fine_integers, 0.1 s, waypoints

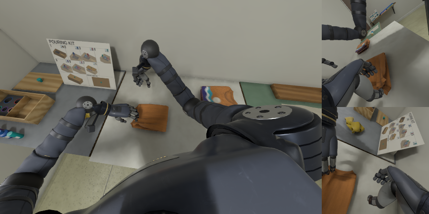R 530 -117 169, -19 -15 -97, 76 61 -24, 46, tips 15 16 124, 21 78 126, 4 78 125, -13 78 122, -28 80 109. L 395 27 83, -6 -17 -98, 30 94 -18, 49, tips 15 -15 124, 21 -79 126, 4 -79 125, -13 -79 122, -28 -81 109. Base. Head -25 60. Camera 111 -28 639, 45 -21 -87, -42 -91 0
53014,-11710,16863,-13079,-27196,3392,4644,1472,1616,12411,2140,7768,12552,381,7752,12546,-1269,7786,12156,-2777,7976,10913,39502,2747,8340,-4719,-30622,2717,4937,1509,-1462,12436,2123,-7882,12560,383,-7916,12536,-1270,-7935,12163,-2752,-8137,10934,0,0,0,-4366,10487

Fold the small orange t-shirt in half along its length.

52990,-9863,15512,-12976,-27234,3483,4638,1495,1651,12412,2133,7708,12552,387,7721,12540,-1264,7771,12159,-2767,7957,10909,39448,2779,8164,-4529,-30727,2666,4918,1460,-1499,12436,2121,-7951,12561,387,-7824,12531,-1267,-7861,12167,-2748,-8206,10931,0,2,6,-4247,10487
